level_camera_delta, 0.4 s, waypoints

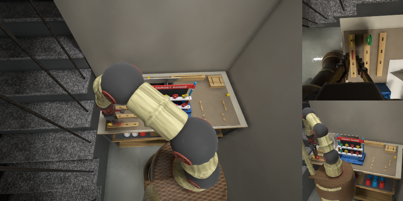R -250 912 336, 0 100 0, -4 0 100, 20. Base. Camera 1035, 0 88 48, 100 -1 0

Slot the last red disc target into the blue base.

R505541500501500500500 B500500500
